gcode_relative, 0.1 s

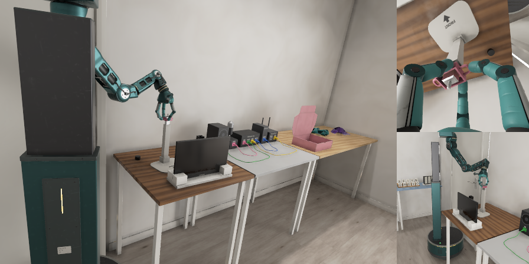R 367 -432 1076, 0 -2 -100, 51 86 -1, 33, tips 0 -27 152, 17 10 150, -24 14 152. Base. Camera -1034 -208 1408, 92 -29 -27, -27 -96 11

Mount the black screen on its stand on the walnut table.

G91 G1 X-0.2 Y0.4 Z-8.3 A0.0 B0.0 C0.0 S18.3
